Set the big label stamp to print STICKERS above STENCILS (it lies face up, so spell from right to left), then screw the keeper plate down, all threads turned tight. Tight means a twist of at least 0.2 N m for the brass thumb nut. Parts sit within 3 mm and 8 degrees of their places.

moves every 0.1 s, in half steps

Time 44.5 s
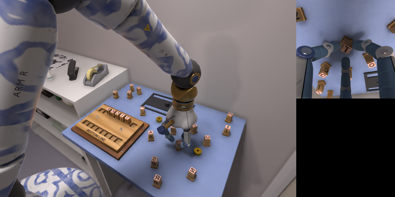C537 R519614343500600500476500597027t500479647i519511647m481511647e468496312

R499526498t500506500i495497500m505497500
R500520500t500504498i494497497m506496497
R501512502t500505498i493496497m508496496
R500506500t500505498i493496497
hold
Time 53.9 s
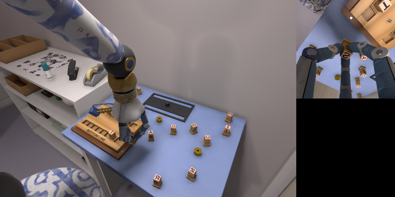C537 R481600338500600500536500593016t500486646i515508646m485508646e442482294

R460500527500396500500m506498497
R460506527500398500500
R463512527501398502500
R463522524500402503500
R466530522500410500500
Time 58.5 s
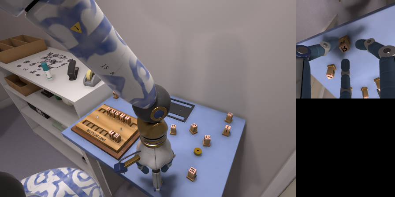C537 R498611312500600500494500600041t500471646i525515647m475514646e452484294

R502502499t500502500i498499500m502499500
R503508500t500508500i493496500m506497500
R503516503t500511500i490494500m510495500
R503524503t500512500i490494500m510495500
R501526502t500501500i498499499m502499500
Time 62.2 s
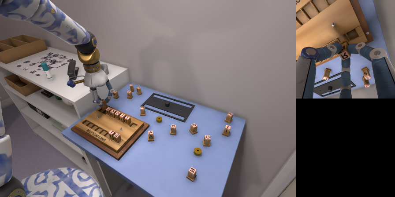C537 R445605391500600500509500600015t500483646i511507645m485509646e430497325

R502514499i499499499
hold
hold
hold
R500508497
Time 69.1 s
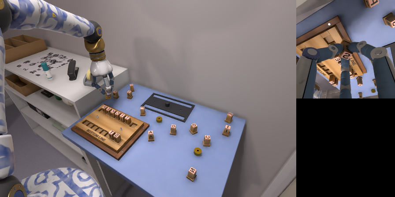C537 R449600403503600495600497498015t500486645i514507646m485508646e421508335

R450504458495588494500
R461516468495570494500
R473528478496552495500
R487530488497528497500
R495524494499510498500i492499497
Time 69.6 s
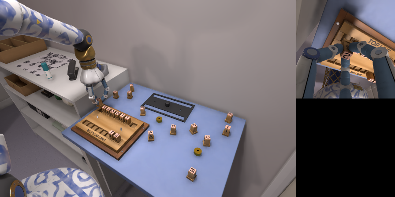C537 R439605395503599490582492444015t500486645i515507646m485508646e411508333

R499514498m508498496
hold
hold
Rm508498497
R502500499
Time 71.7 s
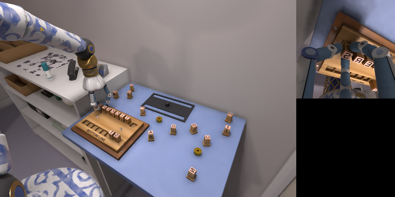C537 R440613395502600492581494441020t500484645i516509646m483509646e411510334

Rt500493500i505503500m495503500
R500496500t500489501i508505500m492505500
R500490500t500490501i507505500e495498497
R500482500t500493501e495494494
R505476503e500492494
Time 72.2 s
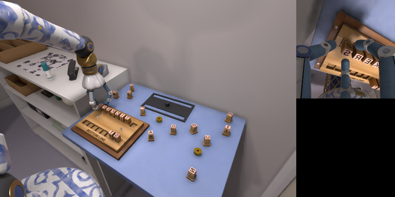C537 R440610395502600492581494441040t500472646i524514646m475514646e411510334

R519472515501496502500i501501500e511498501
R530476532504494502500e522506513
R549488550504490502500
R565498565504486502500
R573504575505486503500
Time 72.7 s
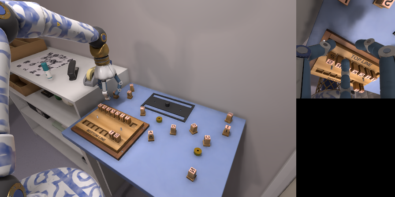C537 R453606408501600495586496448041t500471647i525514646m475514646e418514339

R573510575507486502500
R569518570507486502500
R561524561507486502500
R545520546504490502500
R528512529503494500500
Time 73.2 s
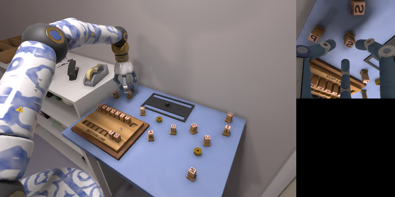C537 R468610423500600499591499458041t500471647i525514646m475514646e435530351

R513506515
R503502503503500500500
hold
hold
R500508500t500503500i498499500m502500500
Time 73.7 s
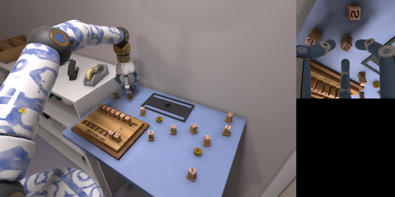C537 R469611424500600500591500459041t500471647i525514646m475514646e437532351

R500516500t500508500i493496500m507497500
R500522500t500512500i490494500m510495500
R500524500t500512500i490494500m509494500
R500520500t500505500i496497500m508495500
R500512500t500504500i495497500m504498500
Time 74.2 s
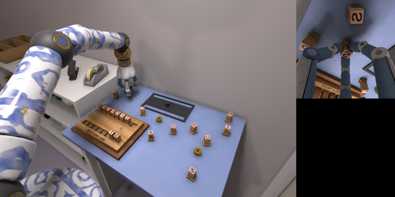C537 R469617424500600500591500459018t500484647i516508647m485508647e437534352

Rt500502499i497499499m502499499
Rt500505497i492496496m506497496
hold
hold
Rt500503499i494498497
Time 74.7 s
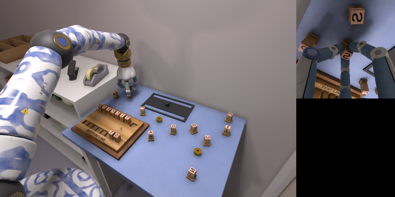C537 R469617424500600500591500459015t500487645i514507646m485507646e437535352

hold
R500494500
R500486497i493498497m506498498
R500476494500494500500
R502464490500484500500
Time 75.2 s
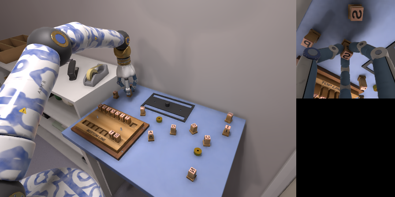C537 R469613424500600500592500462015t500487645i514507646m485508646e437533351

R505444475500460500500
R507428457500436500500m507498497
R510440441500418500500e493424458
R512466434498406501500
R513486433497400500500
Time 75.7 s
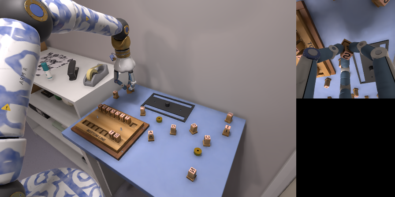C537 R471600410500600501595500531015t500487645i514507646m485508646e436515342

R515494432497398500500i493498497
R512498431497398500500t500502499
R512500431498398501500m507499497
R512500431498398501500
R512500434498400501500
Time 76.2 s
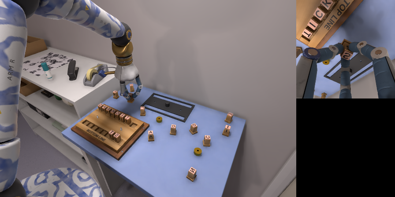C537 R475600391500600501529499596015t500487645i515507646m485508646e442500328

R510498433500400500500
R512498431500398500500
R513498433497400500500e516472457
R513500436497402500500e513474460
R508500442498412501500
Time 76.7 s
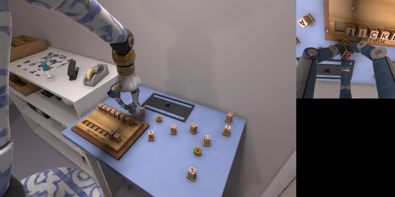C537 R478600373500600501441500580015t500487645i515507646m485508646e447491315

R509502450500424500500m507498497
R505516466500450500500i493499497
R502528485497476500500
R500532494
R502526499500498500500
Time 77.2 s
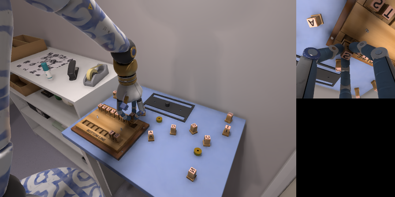C537 R479606367500600500418500557015t500487645i515508646m485508646e450490312

R500514500
hold
hold
hold
R500508500501500502500
R499516498503500503500
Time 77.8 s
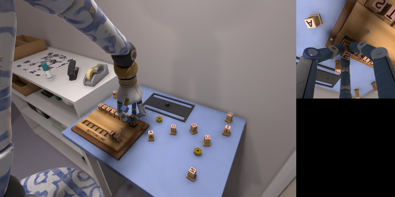C537 R479608367500600501418499557015t500487645i515508646m485508646e451491313

R499518498
R500516500
R500518500i492498497
R500518500
R500510500501500502500
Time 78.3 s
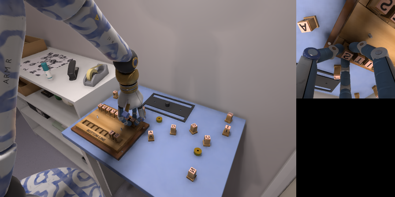C537 R479613367499600501418498557015t500487645i515508646m485508646e453493316

hold
R500500500500500500500
R500500500m507499497
Rt500501500i494499498m505499498
Ri498500499m502500499
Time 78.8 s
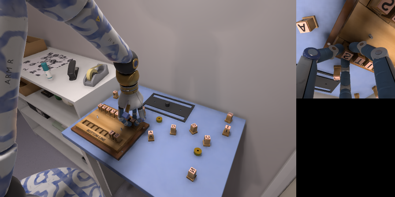C537 R479613367498600502418498557015t500487645i515508646m485508646e453493316

R500498500t500499500i501500500m499500500
Rt500498500i501501500m499501500
Rt500497500i501501500m499501500
Rt500497500i502501500m498501500
R500498500t500493500i505503500m495503500
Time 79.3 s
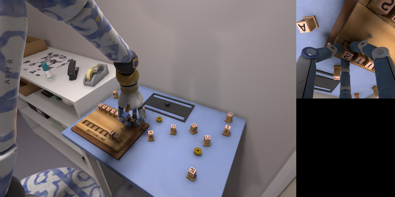C537 R479613367498600502418498557020t500484645i517509647m483509646e453493316

R500496500t500488501i508505500m491506500
R500490500t500489501i507505500m493505501
R500480500
R503472500t500497500
R516472500500498500500
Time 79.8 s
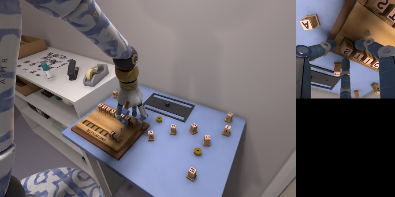C537 R479609367498600502418498557041t500472646i524514647m475514647e452491314

R535478501502496499500
R566488503502494496500
R592496505503492495500
R606500506505490493500
R614500507505488490500
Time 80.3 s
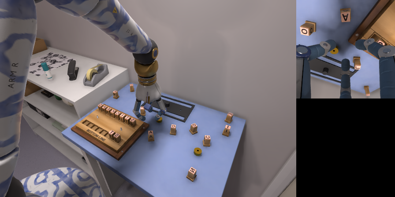C537 R495606368501600503415499553041t500471646i525514647m475514647e460494314

R619500505505488490500e546530516
R619500505503488492500
R617500507503488492500
R617500507505490490500
R617502507505490490500
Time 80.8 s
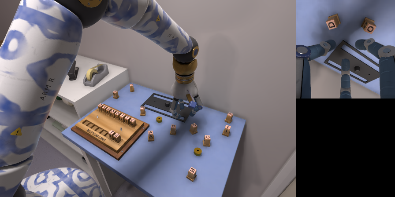C537 R531606370508599507409504542041t500471646i525514647m475514647e474503317

R619502508504488489500
R617506507504488489500
R614512507504490489500
R610520508505490490500
R600524508505490490500
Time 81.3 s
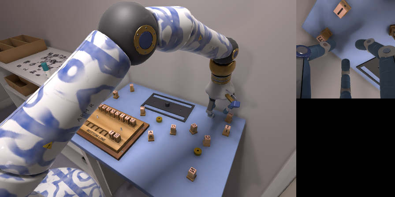C537 R560607371514598511406510533041t500471646i525514647m475514647e492521318

R572520506503494492500
R544514504503496495500
R521506503502498496500
hold
hold
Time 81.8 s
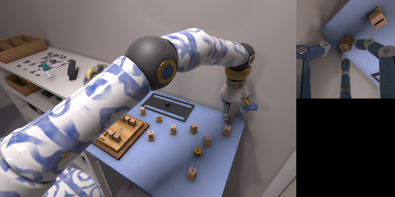C537 R574611372518597513405514529041t500471646i525514647m475514647e498532319

hold
R498508501498498501500t500502500i498499500m503498500
R500518503497498503500t500508500i493496500m508496500
R503524503t500511500i490494500m511494500
R503522503t500511501i489494500m511494500
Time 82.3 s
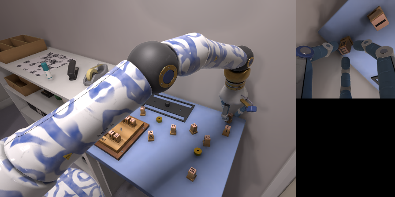C537 R574614372517598512405513528032t500476646i521512647m479512647e499535320

R503518503t500501500i497498499m504498499
R503512503t500504498i493496497m507496496
Rt500505497i495497497m506495496
Rt500507497i494497497
Rt500506498i497498498
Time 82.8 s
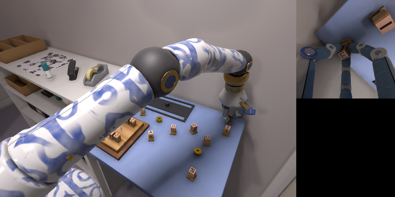C537 R575617373517598512405513528016t500482646i512507645m487509646e499537320

Rt500504499i499499500m502496499
hold
hold
R500494500
R499488498
R493476498500502500500
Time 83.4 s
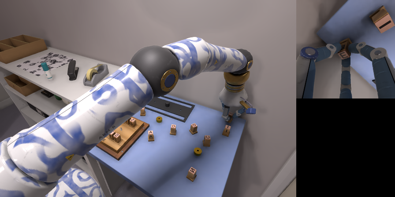C537 R575616373517598512405513528016t500482647i512507646m486509646e499536320

R482464497501506502500
R452442494500514503500
R423428490498524504500
R398438486498534504500t500505498i498498499m503495499
R385462483498538504500i498497498m503494498e411406501
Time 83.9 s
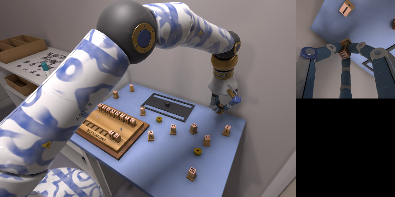C537 R559602371517598510411511544016t500482647i512507646m486509647e487515318

R376482483498540504500t500506497i497497498m504493497
R378494484497540505500
R376498483497542505500m505494497
R376498483497542503500t500505498
R378498484497540503500
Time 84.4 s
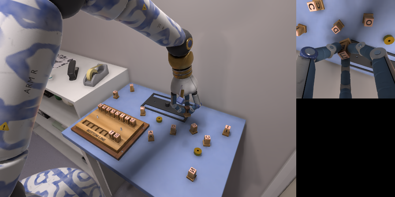C537 R526600367517598503434510574015t500482646i512506645m486508647e463498317

R376500486497540503500
R378500484496540501500
R378500484496540501500
R376500486497542500500
R378500484497542500500
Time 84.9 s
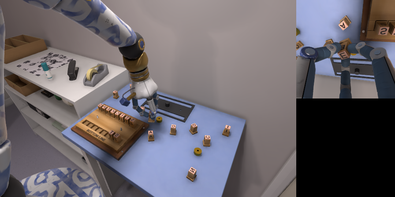C537 R493600362516599495466511593015t500482646i512506645m486508647e444490313

R376498486497540500500
R379500486499540498500
R383500485497540497500
R392500485497536497500
R419500489499526498500t500506497i498499499
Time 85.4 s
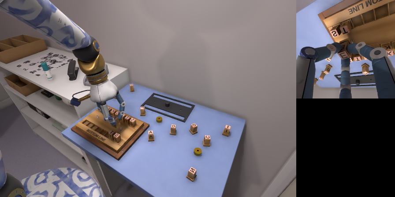C537 R463600359516598488499512599015t500482646i512506645m486508647e432486307

R448504495497518500500
R475516498t500505498i499500500m504495498
R493530501t500504499i501500500m503496498
R500532500501500502500e490510522
R500526500
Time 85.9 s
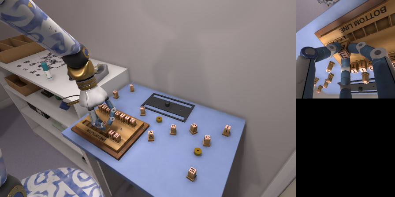C537 R454605358515598486510513599016t500482646i513507645m485508647e428488310

R499514498i499500500
Rt500505498i498499499m504495498
hold
hold
R502506499504498502500i499500500
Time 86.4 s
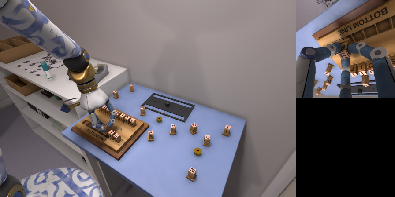C537 R453607357515598486510513599016t500483646i512506645m485508647e428488311

R502514499507496502500
R502516499
R500516500503498500500
R500518500
R502518499
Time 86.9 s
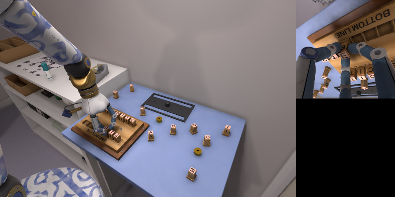C537 R453611357514598490507509599016t500483646i512507645m485508647e428489312

Ri498499499m505495497
R500502500i498498499
hold
hold
Rt500503499i499499500m502497499
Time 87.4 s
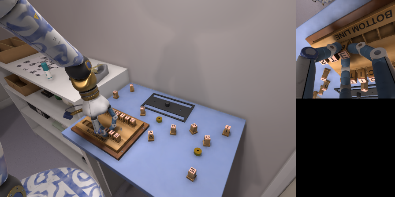C537 R454613357514598490507509599016t500483646i512506645m486509647e428489313

R500498500t500501500i500501500m500500501
Rt500499500i501501500m499500500
Rt500498500i502501500m499501500
Rt500497500i503501500m498501499
R500498500t500497499i503502500m497501499
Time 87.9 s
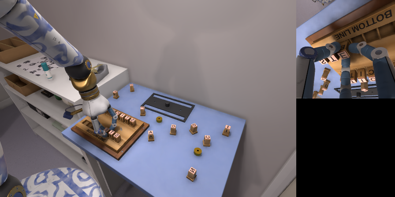C537 R454613357514598490507509599020t500480647i514507645m484510647e428489313

R500496500t500492500i508505501m492504500
R500490500t500492500i510506501m492505500
R500478500
R502470499m497502500
R506472498500502500500
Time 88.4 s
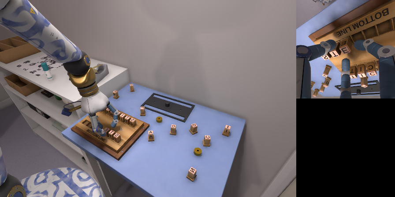C537 R454608357514598490507509599040t500472647i524514646m476515647e429488310

R515480493500504500500
R538490477501510502500i501501500
R565496462505518503500
R587498448507524505500
R601500439507526502500
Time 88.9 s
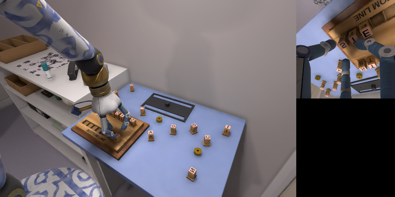C537 R467606350511599492520506598041t500471647i525515646m475515647e435485304

R606500437507528502500
R609500437505528503500
R609500437505528503500
R606500437505528503500
R606504437505530503500
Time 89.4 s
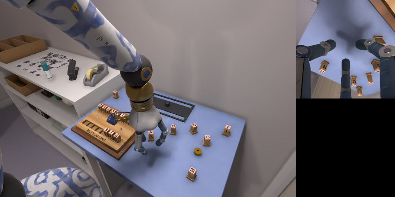C537 R496606332505600496544501590041t500471647i525515646m475515647e447485302

R609510437505530503500e557520520
R603518439504526505500
R593522446504524505500
R570518458504518502500
R541512475503512500500
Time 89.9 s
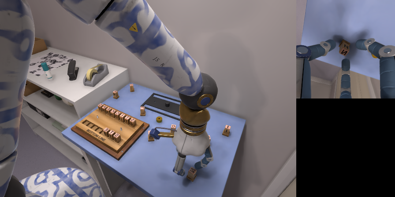C537 R521610318500600500564500577041t500471647i525515646m475515647e464491306

R518506490
R506502498
hold
hold
R500508503t500503500i498499500m503498500
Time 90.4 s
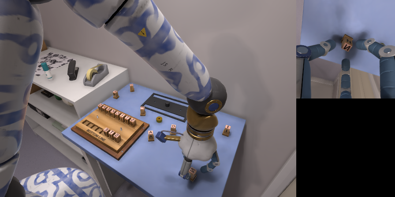C537 R524611316500600501566500575041t500471647i525515646m475515647e466492306

R500518503t500508500i493496500m508495500
R500524500t500512500i490494500m511493500
R500524500t500512500i490494500m510494499
R500520500t500505500i494497500m506497499
R500514500t500504500i498499500m501499500
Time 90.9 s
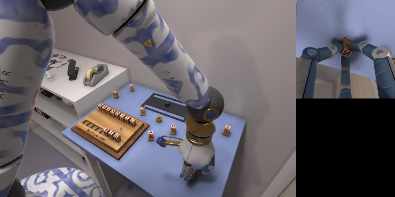C537 R524616316500600500566500575018t500484647i516509647m485508647e469495308

Rt500502499i496498498m505498498
Rt500504497i493496496m508496496
hold
Ri493498497
Rt500503499
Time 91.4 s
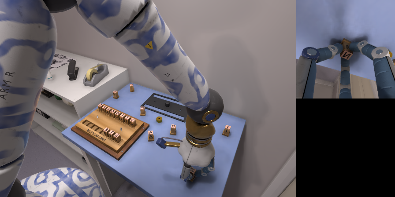C537 R524618316500600501566500575015t500486645i516508646m486507646e470495308

hold
R500494500
R498486501
R493478504500502500500
R484468509498508501500
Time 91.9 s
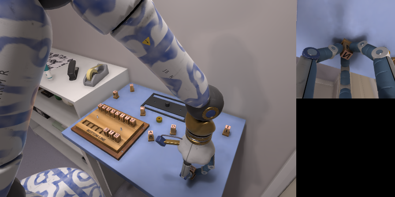C537 R524616316500600501566499575015t500486646i515508646m486507646e468494307

R463446522498520501500
R441430536500532500500
R419440547500544500500
R407460554500552500500
R402480558500554500500
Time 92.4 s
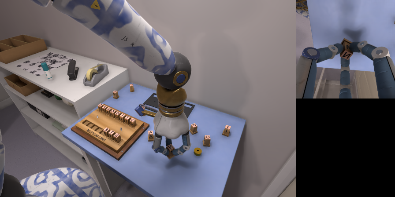C537 R506601327501600500587499549015t500486646i515508646m486507646e450485301

R400494558498556501500
R401500560500556503500
R401500560501556502500e456496498
R401500557501556502500
R401500560500556500500
